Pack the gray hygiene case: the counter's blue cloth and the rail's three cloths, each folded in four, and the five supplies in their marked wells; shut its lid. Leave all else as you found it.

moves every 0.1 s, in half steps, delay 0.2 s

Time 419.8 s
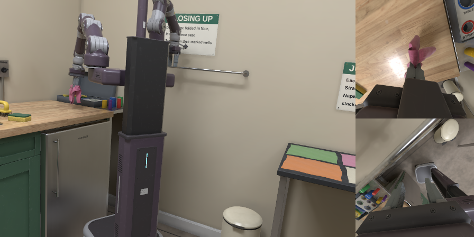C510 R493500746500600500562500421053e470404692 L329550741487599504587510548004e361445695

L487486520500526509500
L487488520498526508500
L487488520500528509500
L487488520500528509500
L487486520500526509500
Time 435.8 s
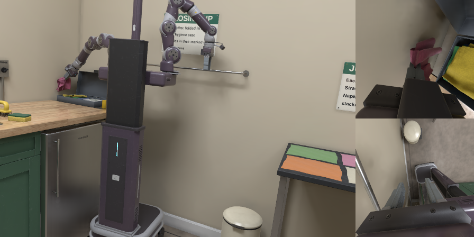C510 R548500709500600500470500405053e492404698 L269544843434568530562573472004e349470782

hold
hold
L500496500
hold
hold
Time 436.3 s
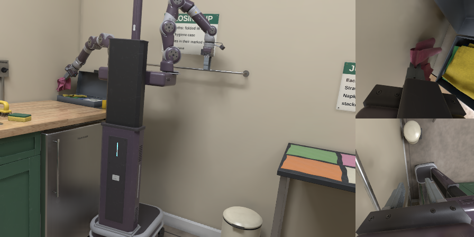C510 R548500709500600500470500405053e492404698 L269544843434568530562573472004e350470782

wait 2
L498506490
L494518486
L490530481
L489536478
L489536478
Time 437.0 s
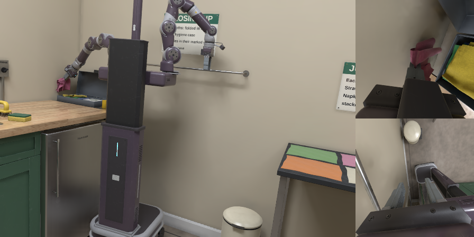C510 R548500709500600500470500405053e492404698 L268546842434568530562573472004e348473782

L493532483
L497526489
L497518492
L499514493
L501508498
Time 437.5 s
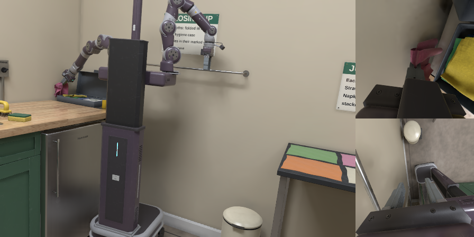C510 R548500709500600500470500405053e492404698 L266556838434568530562573472004e347480780

L510502503
L520498506
L531496509
L538496513
L538498513
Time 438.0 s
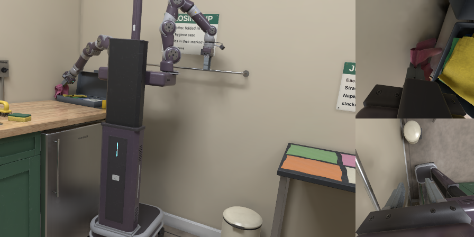C510 R548500709500600500470500405053e492404698 L268557838433568530562573472004e349480780

L537500510
L536502510
L534504509
L532504503
L531506496
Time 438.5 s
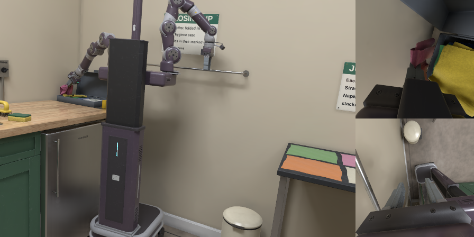C510 R548500709500600500470500405053e492404698 L277558842433568530562573472004e355480782

L530508491
L529512488e514500494
L528514485e514500494
L528514485
L528514485
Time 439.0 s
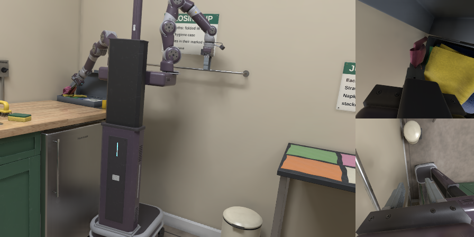C510 R548500709500600500470500405053e492404698 L285561841433568530562573472004e359480780

L528510485
L529510483
L528508481
L522506484
L515504488
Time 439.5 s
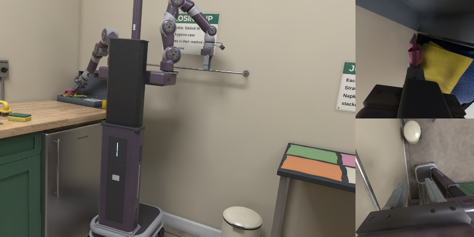C510 R548500709500600500470500405053e492404698 L292565837433568531562573472004e364481777

L508502493
hold
hold
Re492512498 L506500497
L511502492
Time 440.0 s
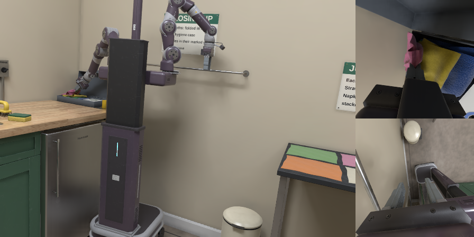C510 R548500709500600500470500405053e492404698 L295566835433568530562573472004e365481776

L517504489
L520504488
L525508486
L525506486
L523506485
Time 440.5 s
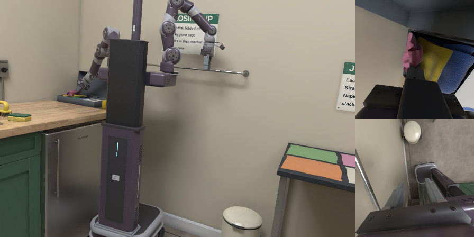C510 R548500709500600500470500405053e491405697 L299568833433568530562573472004e368482774

L523506485
L523506487
L523506487
L520504488
L515502492
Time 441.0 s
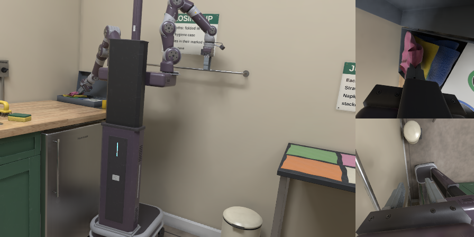C510 R548500709500600500470500405053e491405697 L305570830433568531562573472004e372483771

hold
L504500497498500499500
hold
hold
L501494498500500500510
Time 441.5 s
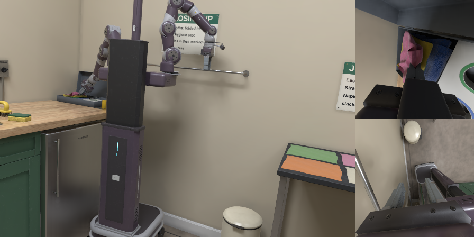C510 R548500709500600500470500405053e491405697 L307570829434569530562573472004e373482771

L501492498502500501522
L502492496
L504492497
hold
hold
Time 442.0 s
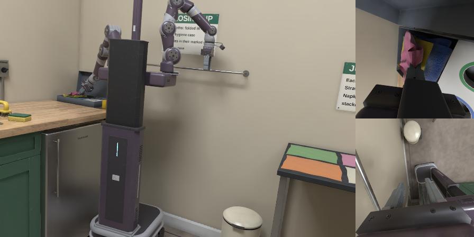C510 R548500709500600500470500405053e491405697 L307569829434568531562573472004e373481770

hold
hold
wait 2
L510498494498500499500
L523496487
Re500502500 L536490483499500497500e513470498
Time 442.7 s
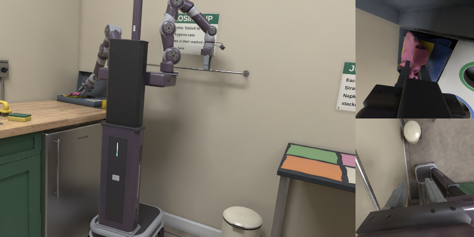C510 R548500709500600500470500405053e491405697 L307569828434568530562573472026e374481770

Re498502499 L541484483498500495505e511458501
Re500504500 L535478484496500491500e504450505
Re500504500 L525474486493500487508e497444510
Re500504500 L516466490492500485500e487434516
Re498504499 L513458493490500479505e482424518
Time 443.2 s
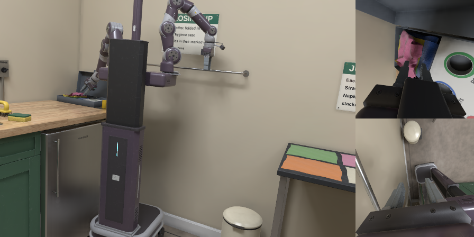C510 R548500709500600500470500405053e491406697 L316565825438573528567568470035e376470770

L510452494489500478500
L509448496490500479504
L505452498492500480500
Re504492500 L500454500491498482504e483458511
L493456501490498484500
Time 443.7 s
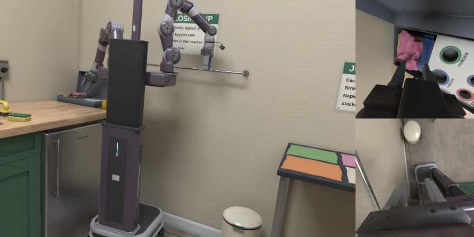C510 R548500709500600500470500405053e491406697 L318554823452585522577553465044e371451774

L488454505492500485504
L486458506492500485500
L483458507494500486500
L484466505496500487500
L488474505497500489500
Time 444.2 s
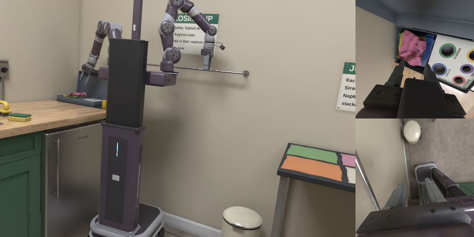C510 R548500709500600500470500405053e491405697 L315543825464592516584539462052e366441776

L494486503
L500494500498500499503
L503498499500500500500
hold
L501498498
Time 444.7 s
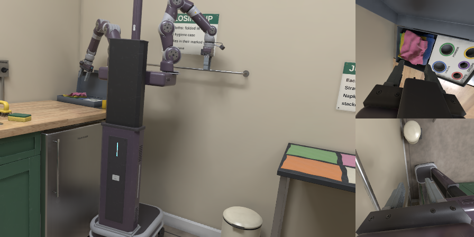C510 R548500709500600500470500405053e491405697 L314540826469594514586534461055e364440777

hold
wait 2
L516496490499500497500
L533494479501502494500
L552492469500502491500
L565490462500500487500
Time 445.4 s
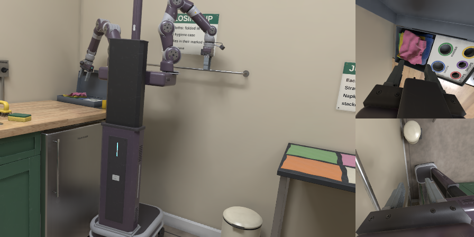C510 R548500709500600500470500405053e491405697 L317540824471595514586532461055e365438775

L574492457499500484500
L576494458499502484503
L575496460501502485500
L575498460501502485500
L577500461502500483500
